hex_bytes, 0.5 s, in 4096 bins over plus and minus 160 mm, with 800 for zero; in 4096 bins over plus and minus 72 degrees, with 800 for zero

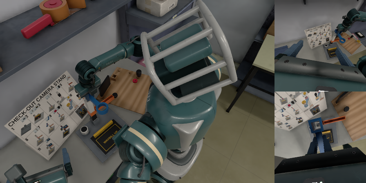R -240 726 551, -14 98 11, 70 2 72, 19. L -261 501 164, -42 50 76, 90 14 41, 110. Base. Camera 1039, -1 78 62, 100 1 0

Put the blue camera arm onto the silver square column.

7B98069A8800800800E19800800800800800800000800800800
